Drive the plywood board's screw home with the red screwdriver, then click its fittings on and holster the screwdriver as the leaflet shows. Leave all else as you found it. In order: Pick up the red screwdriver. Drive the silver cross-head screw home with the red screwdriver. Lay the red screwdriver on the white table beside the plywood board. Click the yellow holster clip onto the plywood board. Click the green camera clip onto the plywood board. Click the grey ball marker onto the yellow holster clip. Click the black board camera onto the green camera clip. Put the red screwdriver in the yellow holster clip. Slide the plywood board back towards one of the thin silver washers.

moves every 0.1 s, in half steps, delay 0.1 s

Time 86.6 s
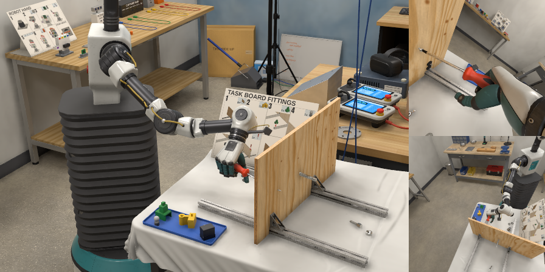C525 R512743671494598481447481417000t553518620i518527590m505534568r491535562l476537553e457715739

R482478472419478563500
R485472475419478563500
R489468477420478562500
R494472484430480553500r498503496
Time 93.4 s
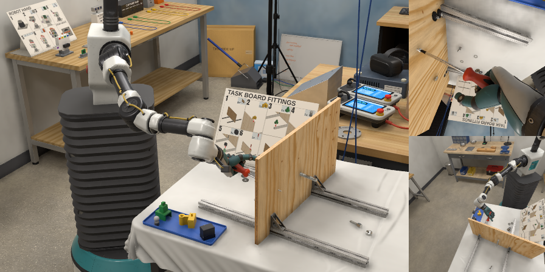C525 R525727682582500558488598517000t553518620i518527589m505535569r490535563l476537552e431692708

hold
hold
Rr499503496
hold
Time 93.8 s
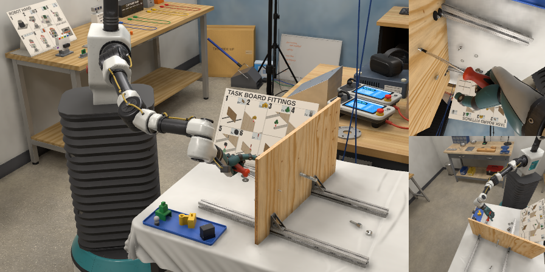C525 R525727682581499558489598517000t553518620i518527589m505534569r491534562l476537552e430692708

hold
hold
Rr500503495
Rr501503495
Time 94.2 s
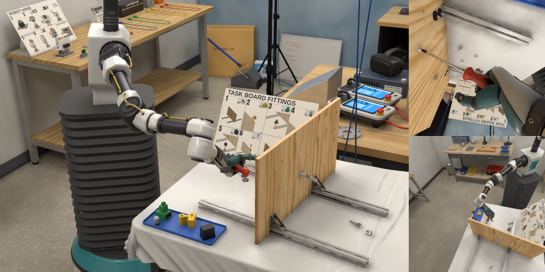C525 R525727682581499558489598518000t553518620i518527589m505534569r490534562l476537552e431692708

hold
hold
hold
hold
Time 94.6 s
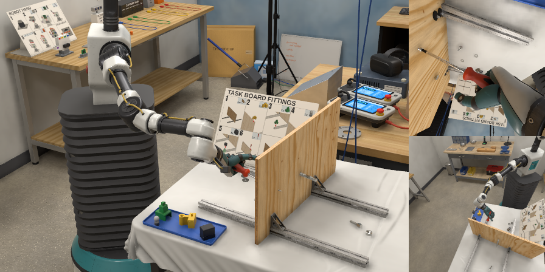C525 R525727682581499558489598518000t553518620i518527589m505534569r490534562l476537552e431692708

R496504503485496508500
R496510503466490519500
R494518504448484535500
R492526503437482548500
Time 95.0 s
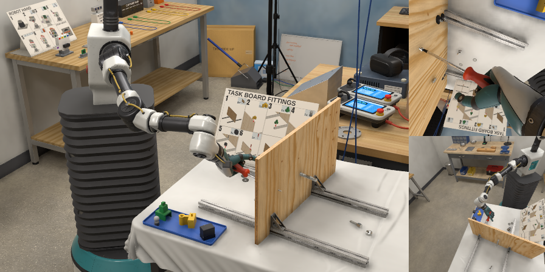C525 R525729682580508560484598508000t553518620i518527589m505534569r490534562l476537552e430692708

R491528500431480551500r500504497
R488524497431482551500
R488520492434482551500
R485520489436482551500
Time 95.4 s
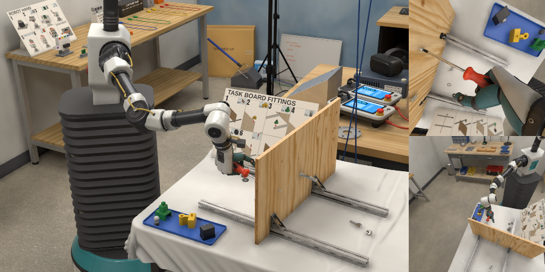C525 R522736681561559553455581462000t553518620i518527589m505534568r490534562l476537552e437698712

R485518489434482551500
R482514487434482551500
R483510485434482551500
R480508482435482553500
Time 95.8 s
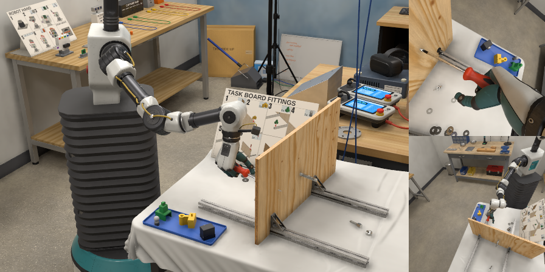C525 R518741677532591526441541430000t553518620i518527590m505535569r490535563l476537553e449706724

R479504479431482556500
R478500476429480557500
R479492474423480559500
R480488473420478562500
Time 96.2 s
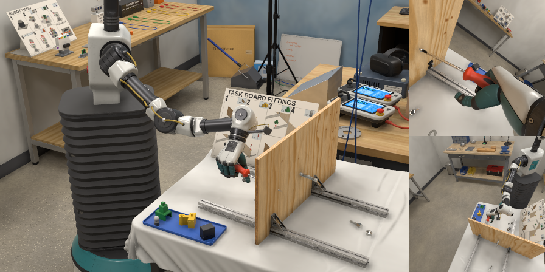C525 R514743672502600491444493417000t553518620i518527590m505534569r490535562l476537553e457713737

R482482474419478563500
R483478474419478563500
R487472476420478562500
R490470480422478558500
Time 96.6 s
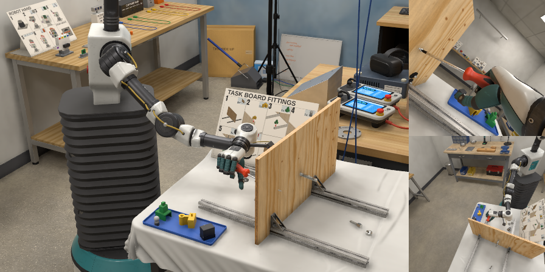C525 R508739664468571437474430434000t553518620i518527589m505534568r490534562l476537553e457720744

R493474486434480551500r500503496
R497480492452486537500r500503495
R499488497477492525500r501502494
R500494500495496515500
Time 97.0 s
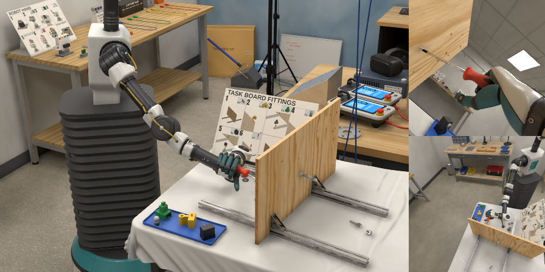C525 R507734660462530413505406465000t553518620i518527589m505534569r490534562l476537553e453724743

R499500502506500510500r502502494
R499504502513502506500
R499508502519506498500
R500510504525508490500
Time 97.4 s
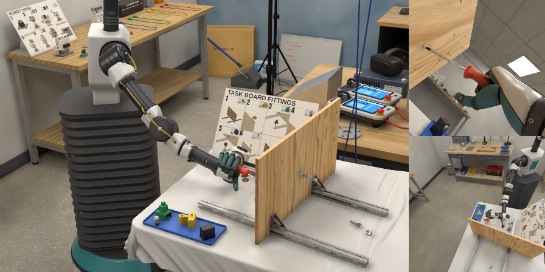C525 R507734660461531414510408462000t553518620i518528590m506535568r492534561l476537553e451725743

R502512505527510484500r498504498
R503512508527512484500r497504499
R503510508527512484500r497504499
R503510508529512485500
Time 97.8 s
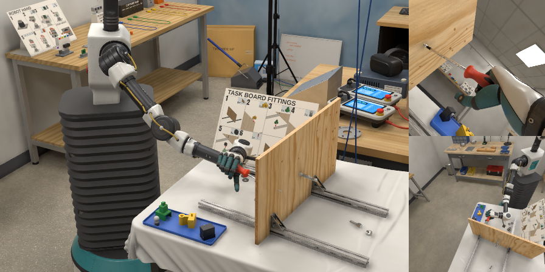C525 R507736662461548422498414449000t553518620i518528590m506535569r490535563l476537553e453724744

R503510508530510483500r499503496
R505510509530512483500r501502494
R505510509529512485500
R506508512529512485500
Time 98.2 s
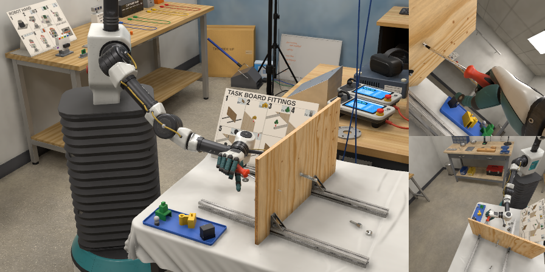C525 R508739663463565433484425436000t553518620i518528590m505535569r489535563l476537553e455722744

R505508509529510485500r501503496
R505506509530510483500r501503495
R506506510530510483500r502503495
R506506510530512483500r502503494
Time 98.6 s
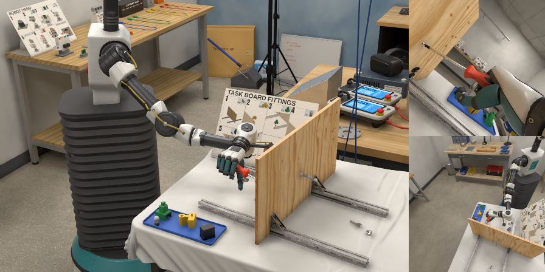C525 R508741666469579447472439426000t553518620i518528590m506535568r490535562l476537553e457720744

R506504510529512485500r502502493
R506504510530512483500r501502493
R508504511530510483500
R508502511530510483500
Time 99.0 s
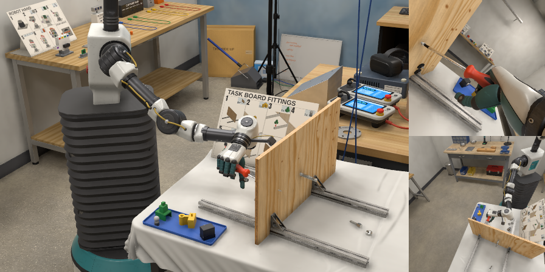C525 R510743668477590463460456419000t553518620i518527590m506535568r491534562l476537553e459717743

R508502511530510483500
R508500511530512483500
R508500511530512483500
R508498511530510483500
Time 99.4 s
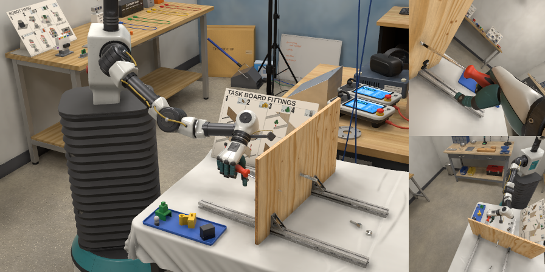C525 R511743671487597480451476416000t553518620i518527590m506535568r491534562l476537553e460714741

R508500511530510483500r498504498
R506498510530510483500
R509496509530510483500r498504498
R508496511531510481500r499503496
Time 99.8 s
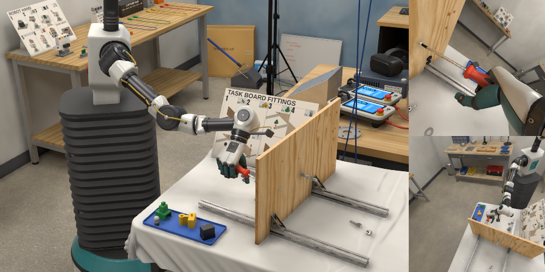C525 R513744673498600496444496417000t553518620i518527589m505535568r490535563l476537553e460711738

R508494511529510481500r500502494
R508496511529510481500r502502492
R506494510528510482500
R506492510531508481500
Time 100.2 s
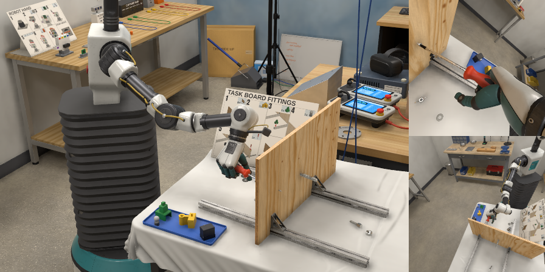C525 R515743675511599512440517422000t553518620i518527589m505535568r490535562l476537553e459708734

R507492508531508481500r500503496
R507490508529510481500r501503496
R507492508529510481500
R507492508528510482500
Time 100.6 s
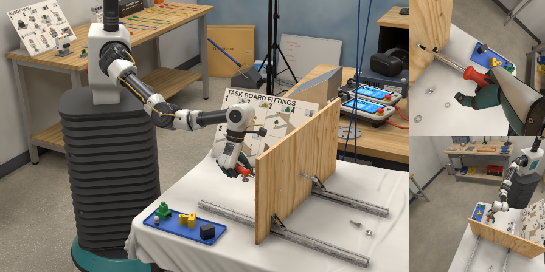C525 R517742678525593527439537430000t553518620i518527589m505535568r490535562l476537553e457705730

R506490505528508482500r501503494
R506490505529508481500
R506488505531510481500
R506490505531510481500
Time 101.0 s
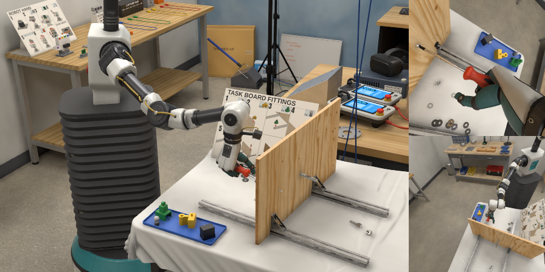C525 R519741679536585539440553439000t553518620i518527589m505535568r490535562l476537553e454703726

R506488505529510481500
R505488504529510481500i500500499r500503496
R505486504529510481500r500503495
R503486504529508481500r500502494
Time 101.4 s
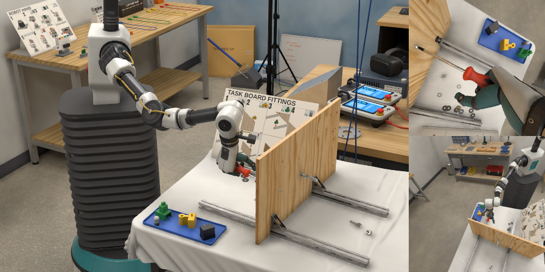C525 R521739681549572549445569453000t553518620i518527589m505535569r490535562l476537553e449700721

R503486504529508481500r501502493
R503488504529510481500
R504488502529510481500r502502492
R502488501529510481500
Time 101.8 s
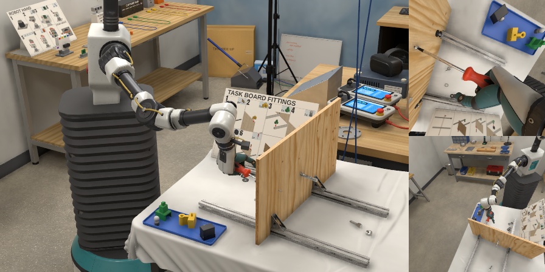C525 R523736682561554557453583471000t553518620i518527588m505534569r490534562l476537553e445698717

R502486501529510481500
R502486501529510481500
R500486500529510481500
R500488500529510481500
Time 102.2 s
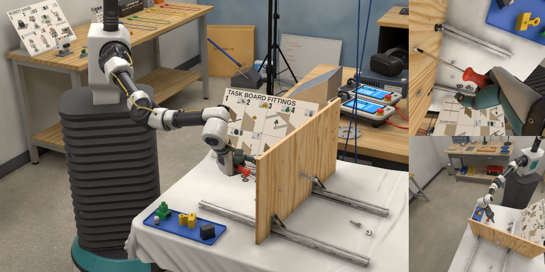C525 R525733682571536561463592488000t553518620i518527588m505534568r490534561l476537552e441696714

R500488500529508481500
R500488500529508481500
R501486498529510481500
R499488497527510480500
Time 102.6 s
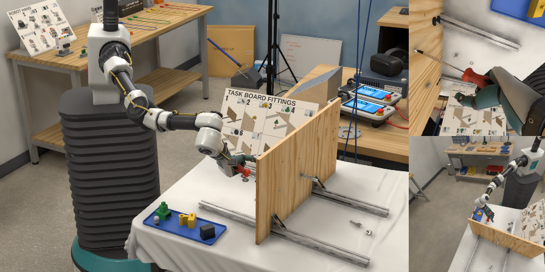C525 R525730682577516561475597506000t553518620i518527588m505534568r490534561l476537552e438694712

R498488499521508479500
R496488500511504481500
R496490503506502487500
hold
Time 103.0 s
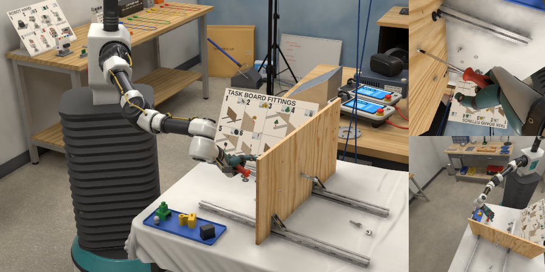C525 R526728681581501559487598516000t553518620i518527588m505534569r490534561l476537552e434693710

Rr499504498
Rr499505499
Rr499505500
Rr500505499
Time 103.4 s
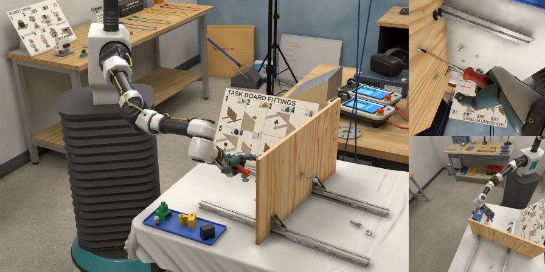C525 R526727681581499558489598518000t553518620i518527588m505534569r490535563l476537552e433693709

Rr501504497
Rr502503494
hold
hold
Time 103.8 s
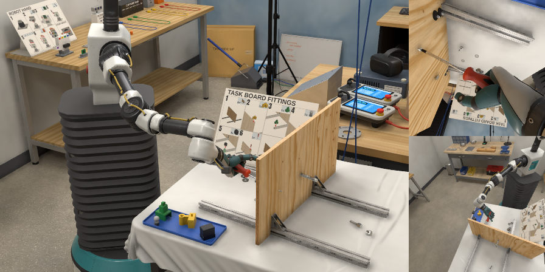C525 R526727681581498558489598518000t553518620i518527588m505535569r490535563l476537553e433693709

Rr499503495
Rr499502494
hold
Rr500502493
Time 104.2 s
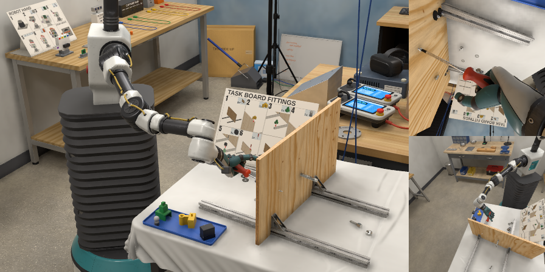C525 R526727681581498558489598518000t553518620i518527588m505534569r490534562l476537552e433693709

Rr501502493
Rr502502493
hold
hold
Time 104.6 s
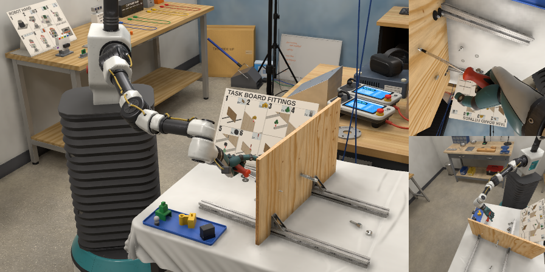C525 R526727681581498558489598518000t553518620i518527588m505534568r490534561l476537552e433693709

hold
hold
hold
hold
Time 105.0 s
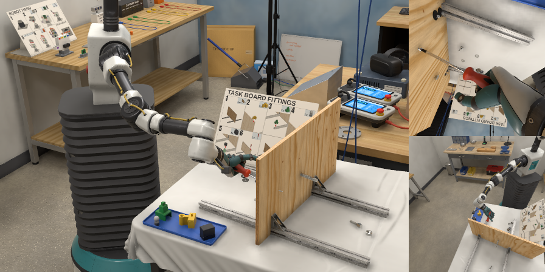C525 R526727681581498558489598518000t553518620i518527588m505534568r491533561l476537552e433693709

hold
hold
hold
hold
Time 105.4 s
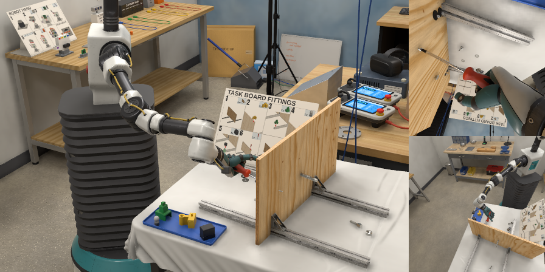C525 R526727681581498558489598518000t553518620i518527588m505534568r491533561l476537552e433693709

hold
R496498503496498503500
R496506503478494514500
R496514503458488527500
R495522502444484538500
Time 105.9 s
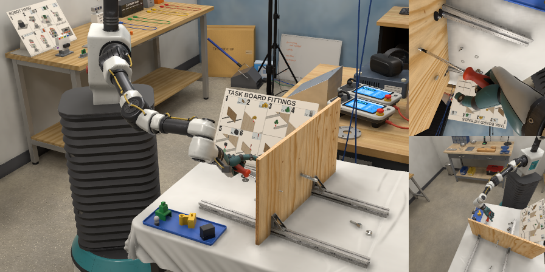C525 R526728681580503559487598514000t553518620i518527588m505534568r491533561l476537552e433693709

R493522501443482541500
R492522498442484543500
R490522498443484546500
R489520495441484545500
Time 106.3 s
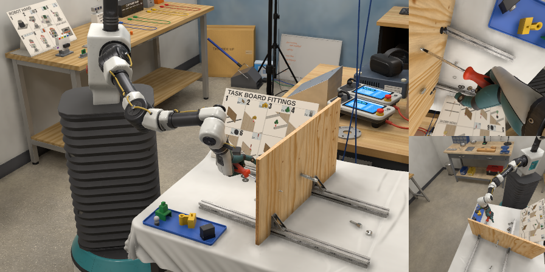C525 R524734681569543559464590477000t553518620i518527589m505533567r491533560l476537552e436696712

R488518492443484546500
R487516490443484546500
R485516489443484546500
R485512489443482546500
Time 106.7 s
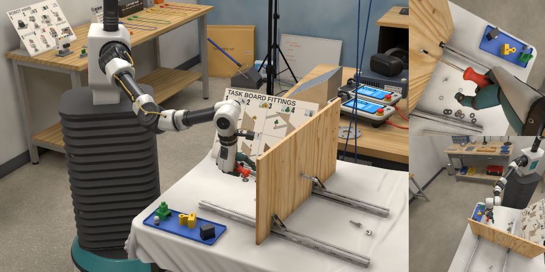C525 R521739678547578541446562444000t553518620i518527589m505533567r491532559l476537552e447703721

R485510486443482546500
R483506485443484546500
R485504484446486543500r499505499
R489500490463490531500r499505501
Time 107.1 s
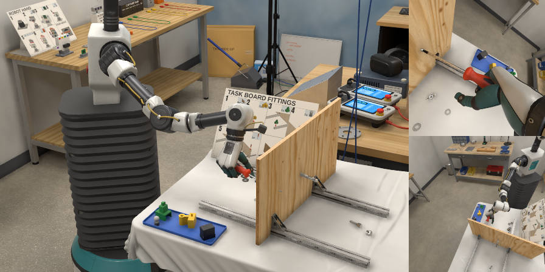C525 R517742674519597512441521422000t553518620i518527589m505534568r491533560l476537553e456709731

Rr499506502
hold
Rr500504498
Rr501503496
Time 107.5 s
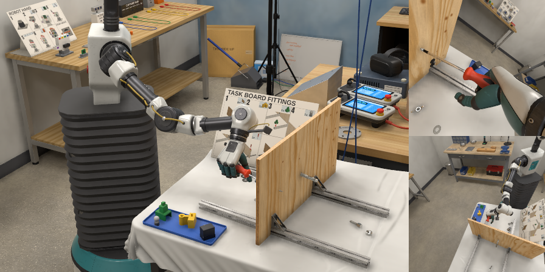C525 R515743672506600496443500418000t553518620i518527589m505534569r490535564l476537553e458712736

R498496504 B500499500
R498496508 B500496500
R497498516 B500493501
R497498521 B499490501
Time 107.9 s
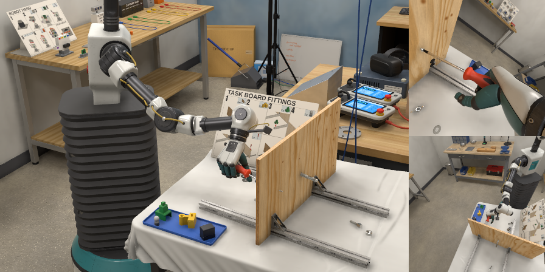C525 R515743672506600495443500418000t553518620i518527589m505534569r491535563l476537553e458712735

R497498521 B499489501
R498496519 B499490500
R498496514 B500494500
R500496509r500503495
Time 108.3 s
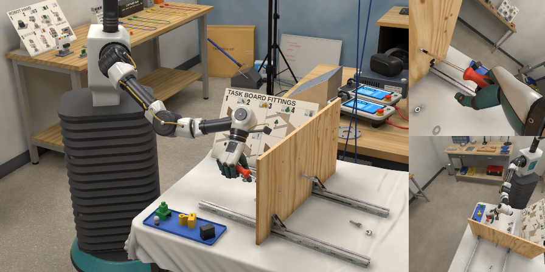C525 R515743672506600495443500418000t553518620i518527589m505534569r491535563l476537553e456714732

Rr500502493
Rr499501492
Rr500501492
hold
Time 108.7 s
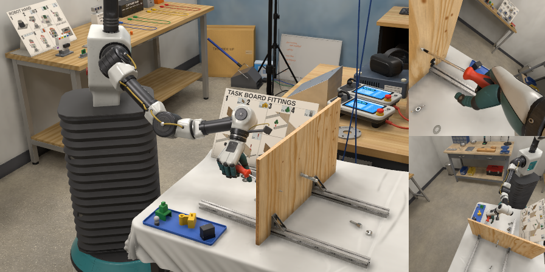C525 R515743672506600495443499418000t553518620i518527589m505534568r490534561l476537553e456715732

hold
hold
R496494500494498504500
R495494497487496509500
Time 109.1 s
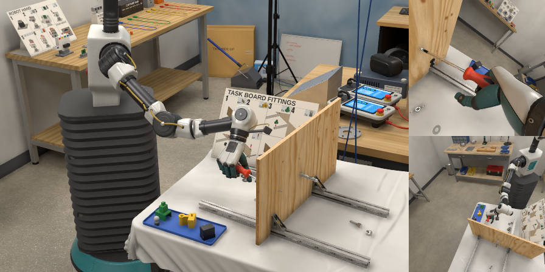C525 R515743672506600496443500418000t553518620i518527589m505534568r490533560l476537553e456715732

R489494495476494517500
R488494492469492523500
R487494490466492526500
R488492488463492527500
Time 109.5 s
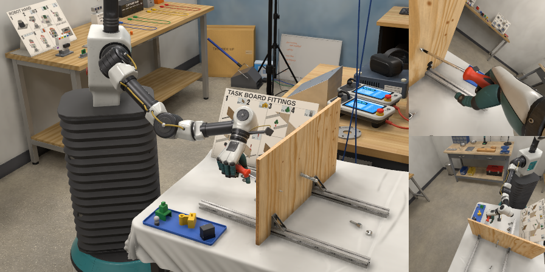C525 R513743670496598483447483417000t553518620i518527589m505534568r490533560l476537553e457717734

R490490489463490527500
R489490490463490527500
R489490490464490525500
R490490489463490527500
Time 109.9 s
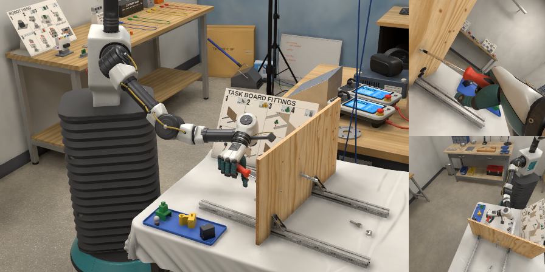C525 R511742667481590460458456421000t553518620i518527589m505534568r490533560l476537553e457720738

R490486489463490527500
R491486491463492527500
R491484491464492525500
R493484492464490525500r500505499
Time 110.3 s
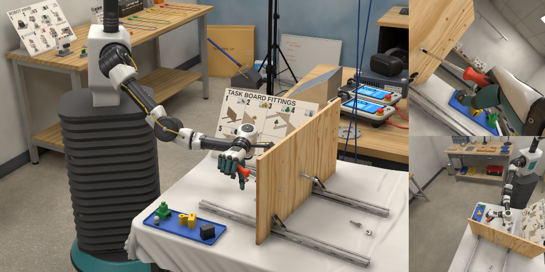C525 R509739664470573439472432432000t553518620i518527589m505534568r490533560l476537553e456723740

R493482492464490525500r500506501
R493482492464490525500r500506502
R494480493464490525500r500506501
R494482493466490526500r500504498
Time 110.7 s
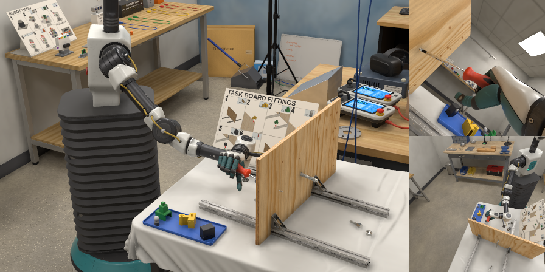C525 R508736661463551423489415449000t553518620i518527589m505534569r490535563l476537553e454725740

R495484496470492521500r501503495
R496486498477494516500
R497492501490496511500
R496496503502498510500
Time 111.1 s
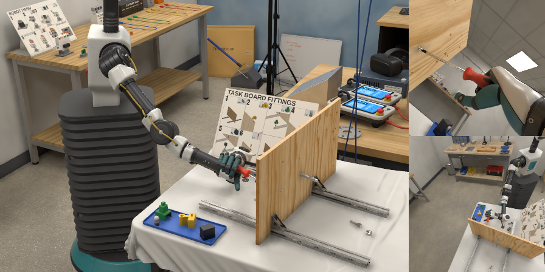C525 R508733660461531413504406465000t553518620i518527589m505534569r491535563l476537553e452726739

R496500503509500509500
R496502503511500505500
R497506505517504497500r498502494
R499510506523506489500r497501493
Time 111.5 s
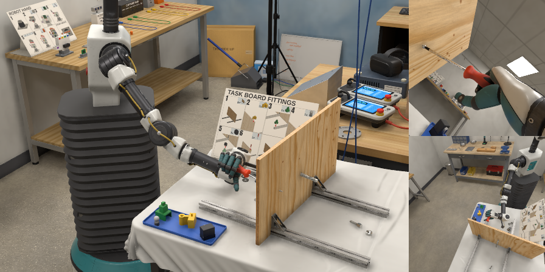C525 R507733660460528413511407465000t553518620i518528589m506535568r491535563l476537553e450727739

R500510509526510483500r497501492
R498510508526510482500
R500508509527510484500
R501508507527508484500r501503495
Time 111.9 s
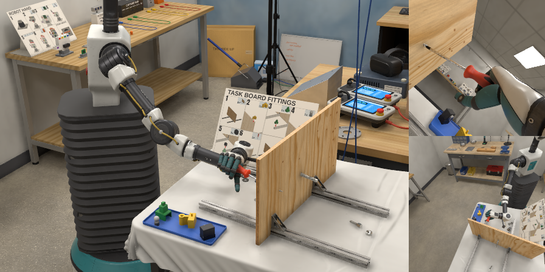C525 R508736661460545420499413451000t553518620i518528589m506534568r489533560l476537553e452726740

R500506509527510484500
R500506509527510484500
R502504510527510484500
R502504510526510483500
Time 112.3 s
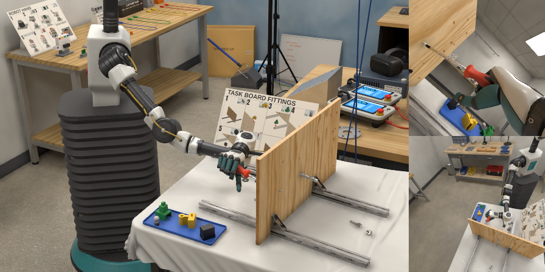C525 R508739663462563432485423437000t553518620i518528589m506534568r490533560l476537553e455724741

R502504510526510482500
R502504510528510482500
R502502510527508484500
R502502510527508484500
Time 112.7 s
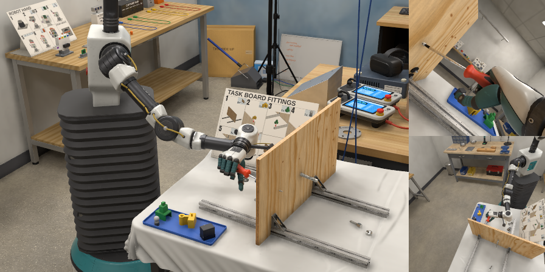C525 R509741665468578446472438427000t553518620i518528589m506534567r490533560l476537553e457722740

R504502511526510483500
R504500511526510483500
R504500511526510483500r500505499
R504500511527510484500r501505500
